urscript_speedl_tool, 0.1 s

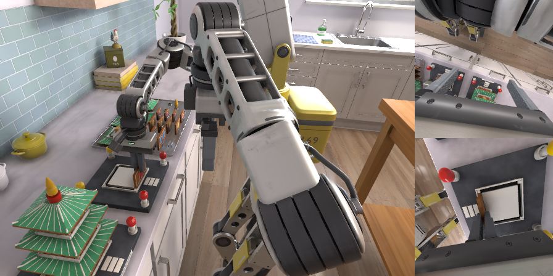R -189 530 629, 0 100 0, -99 0 14, 6. L 13 283 410, 0 100 0, -2 0 -100, 110. Base. Camera 1516, 2 55 84, 100 -4 0

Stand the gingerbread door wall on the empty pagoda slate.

speedl(in_tool([0.000, 0.001, 0.005, 0.00, 0.00, 0.00]), a=5) # right
rq_move(239) # right
speedl(in_tool([0.000, 0.000, 0.000, 0.00, 0.00, 0.00]), a=5) # left
rq_move(0) # left
set_base([0.000, 0.000, 0.00])
